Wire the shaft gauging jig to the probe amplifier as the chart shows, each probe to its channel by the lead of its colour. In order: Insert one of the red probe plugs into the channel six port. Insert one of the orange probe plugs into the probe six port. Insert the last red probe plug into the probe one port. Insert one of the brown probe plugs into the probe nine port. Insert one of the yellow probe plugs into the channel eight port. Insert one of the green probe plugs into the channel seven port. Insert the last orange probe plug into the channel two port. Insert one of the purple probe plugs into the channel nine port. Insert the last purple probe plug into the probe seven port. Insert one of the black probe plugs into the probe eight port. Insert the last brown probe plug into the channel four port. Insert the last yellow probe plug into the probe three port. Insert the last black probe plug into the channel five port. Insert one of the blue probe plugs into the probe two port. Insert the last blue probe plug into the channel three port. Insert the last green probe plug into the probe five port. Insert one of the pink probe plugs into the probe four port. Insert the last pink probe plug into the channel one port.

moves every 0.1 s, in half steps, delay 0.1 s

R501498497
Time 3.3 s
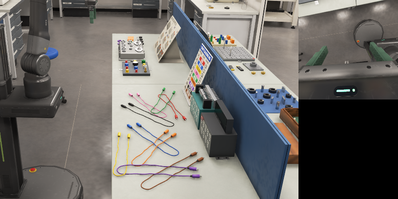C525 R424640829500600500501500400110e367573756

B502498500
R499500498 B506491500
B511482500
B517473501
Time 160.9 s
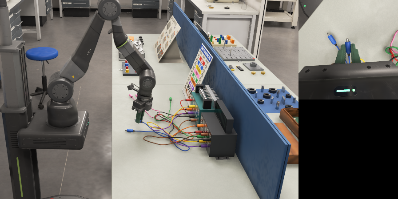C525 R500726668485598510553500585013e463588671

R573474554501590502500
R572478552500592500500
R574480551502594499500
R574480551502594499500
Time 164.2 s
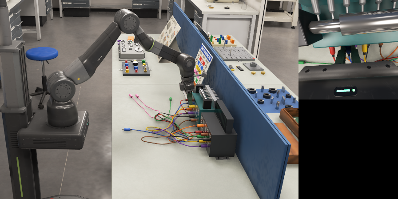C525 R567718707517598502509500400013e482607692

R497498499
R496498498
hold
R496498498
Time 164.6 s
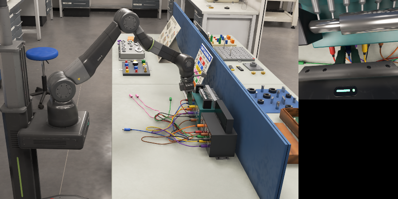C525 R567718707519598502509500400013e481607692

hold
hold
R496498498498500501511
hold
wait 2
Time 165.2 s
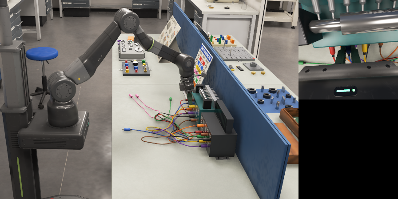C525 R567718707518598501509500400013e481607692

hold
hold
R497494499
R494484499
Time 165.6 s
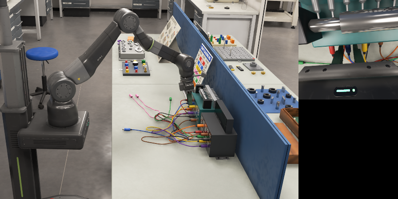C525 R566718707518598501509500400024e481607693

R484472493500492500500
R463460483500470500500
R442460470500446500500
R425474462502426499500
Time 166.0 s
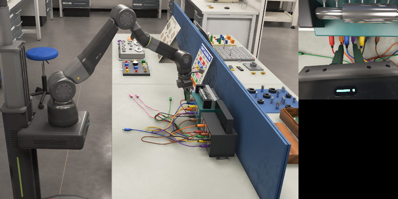C525 R561712705518598504523499403024e477602690

R417492457500416500500
R416500455500412500500
R416500455500410500503
R415500454501410502500
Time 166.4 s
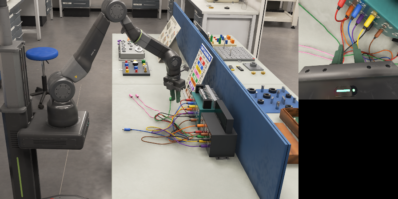C525 R544710696513598514575499434024e468592682

R413504455499410503500
R413508455500410500500
R415512454500410500500
R414516452500408500500
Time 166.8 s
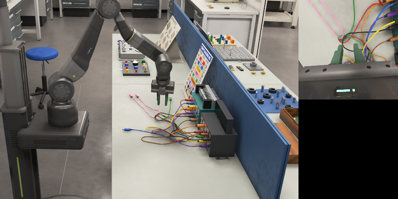C525 R529711688503598519599500486027e461587676

R414522452500408500500
R414526452500410500500
R413526450498410501500
R415528449498410501500
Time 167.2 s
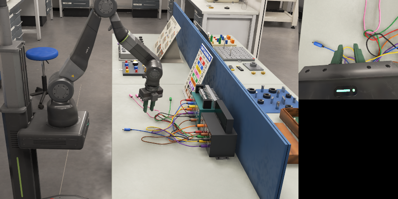C525 R509716676490598516582499557027e459585672

R417528450498412501500
R421526452501416502500
R430522459501426502500
R448516469500444500500
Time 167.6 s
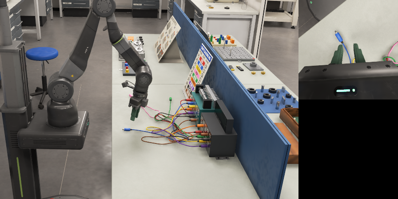C525 R494722667482598508539500592027e458584670

R467510481497464499500
R485504491498484501500
R494500499500496500500
hold
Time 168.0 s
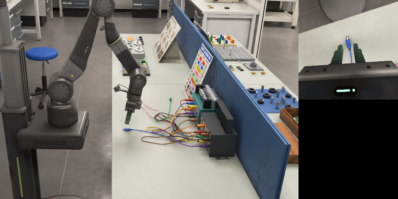C525 R486724662480598502511500599027e457584670

hold
R499506498
R499514498
R500524500
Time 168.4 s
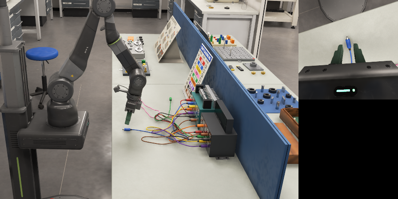C525 R486725662480598502511500599027e457584670

R498532501
R498536501499500498500
R497536499
R497528499
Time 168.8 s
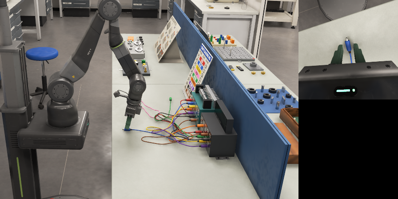C525 R486732662481598502511500599027e464588672

R499518498
hold
R498502501
hold
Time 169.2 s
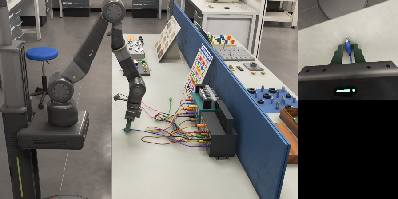C525 R486736662481598502511500599027e468591672

R498498501500500500473
hold
hold
hold
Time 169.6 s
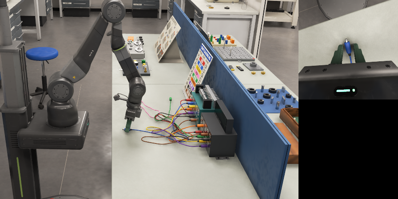C525 R486736662481598502511500599027e468591673

hold
hold
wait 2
R499488498
R501472497501504497500
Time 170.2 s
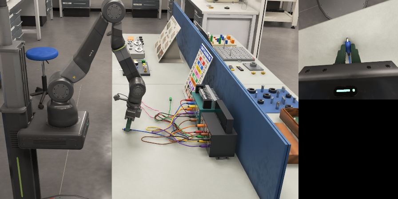C525 R486736662481598502511500599013e468591673

R515450493501520497500
R533436489500540500500
R557444481501564502500
R573464474501582502500
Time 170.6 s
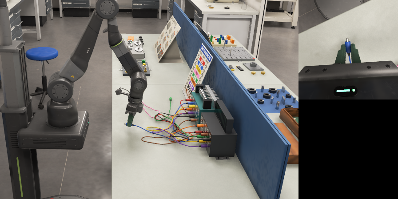C525 R489726661483598505525500597013e460585669

R581478471501590502500
R584482472500592500500
R582482473500592500500
R581484471500592500500
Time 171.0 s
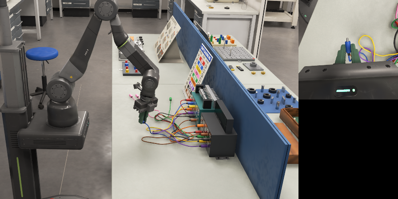C525 R506720656488598515578500562013e462586662

R582484468500592500500
R583482470499590498500
R583482470499590498500
R582482468499592498500
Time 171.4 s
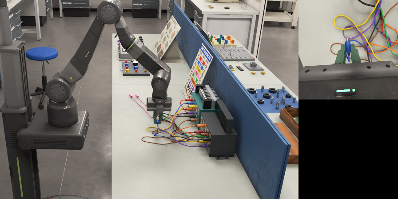C525 R524717649500598519600500500013e466589658

R582482466502592499500
R582482466502592499500
R582482466499592498500
R581484467499592498500
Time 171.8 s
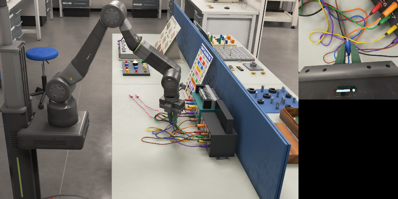C525 R540714643511598517583501444013e471592655

R583488467499592498500
R584498469501586497500
R572518479501560497500
R550534490499532498500
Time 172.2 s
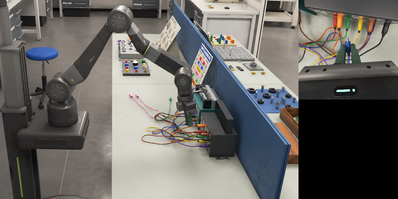C525 R560711635519598505523500403013e478598655

R529532498500512500500
R514518501
R503508501
R498502501499500498500
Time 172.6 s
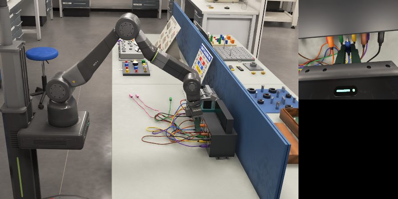C525 R568717634520598502509500400013e485605655

hold
hold
hold
R504498502
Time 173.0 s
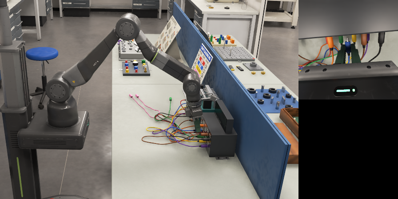C525 R568718634520598501509500400013e485605655

R508498502501500502500
R509498504
R508498502
R510496501
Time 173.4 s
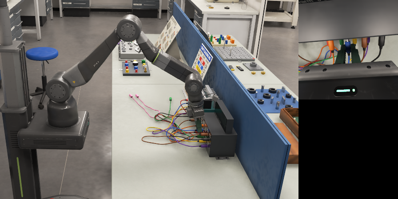C525 R570718634519598502509500400013e486606655

R510498501
R513498502499500498500
R515498502
R517498501
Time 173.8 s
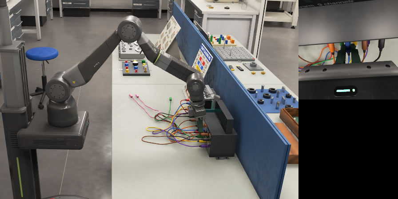C525 R572718634518598502509500400013e488607655

R517498501
hold
R504498500
R500498500
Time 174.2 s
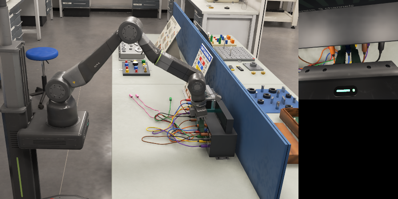C525 R573718635518598502509500400013e489608655

R497498499
R496498500
hold
hold
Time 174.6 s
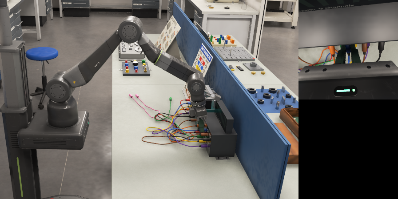C525 R573718635520598502509500400013e488607655

hold
R496498500500500500511
hold
hold
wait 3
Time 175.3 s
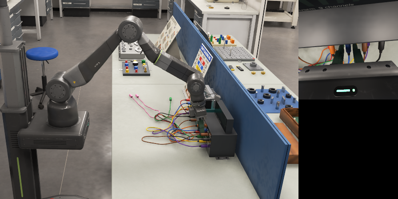C525 R572718634520598502509500400024e488607655

hold
R497490499
R494476501
R486456523500492500500
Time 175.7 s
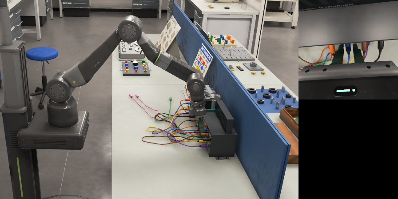C525 R572717634520598502509500400024e487607655

R479442550500484500500
R474446584500474500500
R473458608500464500500
R473466620500460500500
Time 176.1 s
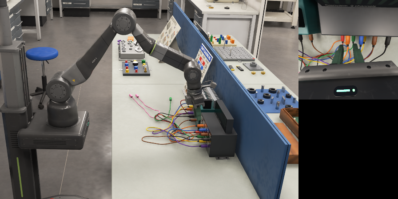C525 R569707644519598504520500402024e481600660

R474468622500458500503
R472470623501458502500
R471470621501460502500
R473472620500460500500
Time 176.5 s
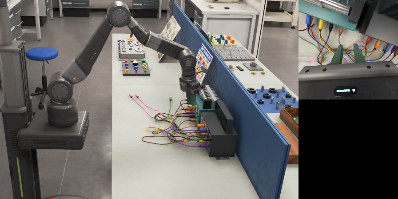C525 R563700673517598510551500414027e474595670

R472478623500458500500
R472496623500458500500
R473516620501460502500
R473534616501462502500
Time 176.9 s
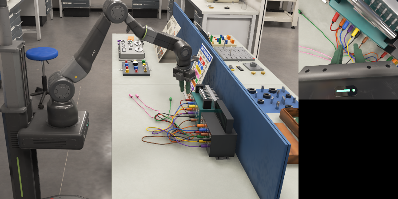C525 R557697699513598514575499433027e469593680

R473546613500462500500
R474552610502462499500
R474554610502462499500
R474554610500462500500
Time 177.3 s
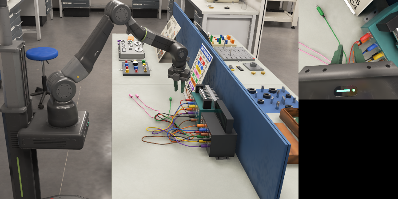C525 R552708723508598517590500457027e471598692

R474552610500462500500
R475550605502464499500
R477548599502466499500
R479538581501472502500
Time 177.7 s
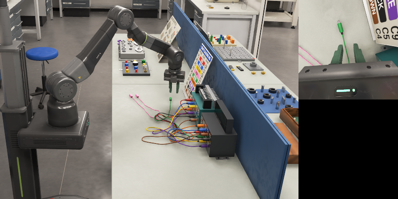C525 R547719747504598518599500483027e474606706

R484526557501480502500
R492512529502490499500
R495502508502496499500
hold
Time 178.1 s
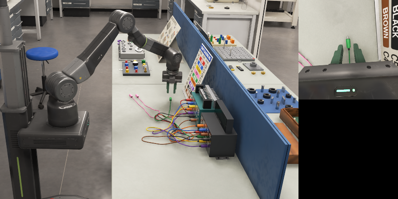C525 R544724758501598518600500496027e475613714

hold
R499500498
hold
R499500498
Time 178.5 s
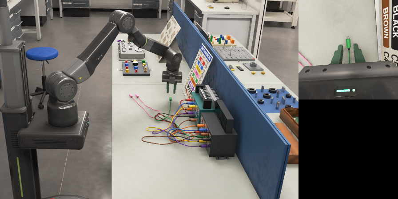C525 R544724758501598519600500496027e475613714

R499504498
R499514498
R499526498
R499534498
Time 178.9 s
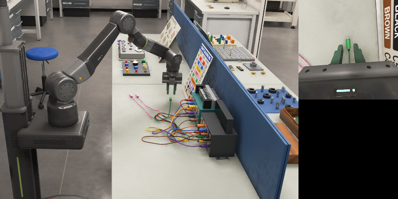C525 R544727758501598519600500496027e475614714

R496536498
R496532498
R499522498
R499514498
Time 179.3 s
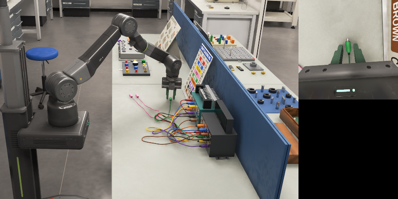C525 R544734758501598519600500496027e478618716

hold
hold
R499496498500500500473
hold
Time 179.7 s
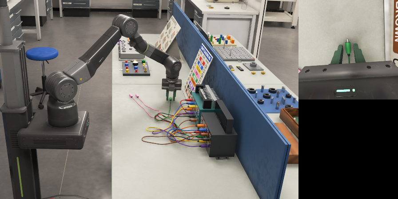C525 R544736758501598519600500496027e478619716

hold
hold
hold
hold
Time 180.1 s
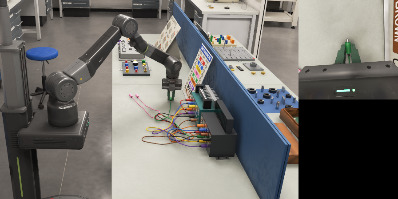C525 R544736758501598519600500496013e478619716

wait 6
R498486497
R499470494
R500444481500508500500
R505424462500520500500
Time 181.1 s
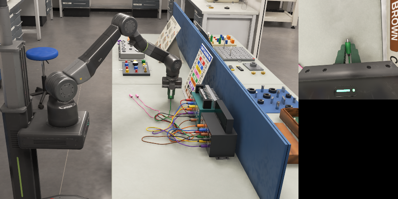C525 R544733757501598519600500496013e478617715

R512420432500534500500
R516430403500548500500
R521438389500556500500
R520440384500558500500
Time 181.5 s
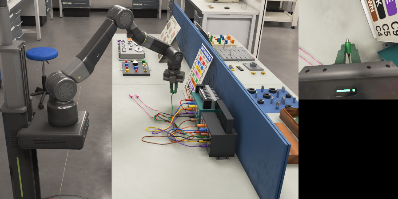C525 R547716741506598518594500467013e473606705

R521448381498558501500
R520456380498558501500
R522472376497560499500
R521488374499564498500
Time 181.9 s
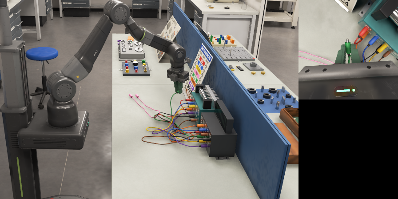C525 R552707719512598514576501435013e470597692

R520504372500564500500
R523512373500562500500
R526520374498562501500
R527526384497558499500
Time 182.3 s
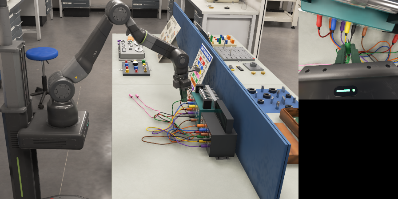C525 R557707692517598508538501408013e472595682

R530536423499538498500
R530542465499518498500
R523536491
R512522500
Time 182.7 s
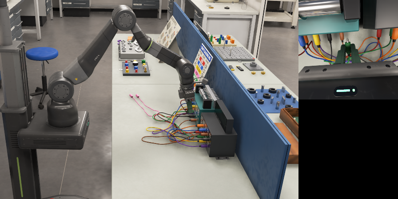C525 R564716675518598501509500400013e479600676

R503508501500500500500
hold
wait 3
R498500501
hold
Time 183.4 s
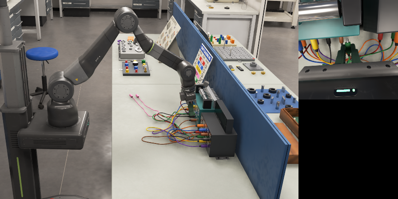C525 R565718675518598501509500400013e482602676

R498498501
hold
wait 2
R503498501
R507498500
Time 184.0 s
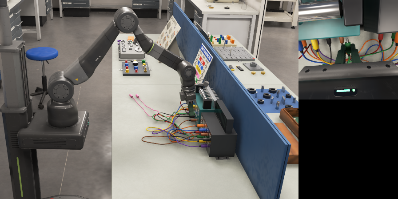C525 R565718676518598501509500400013e482602677

R509500499
R509500499
R510498501
R510498501
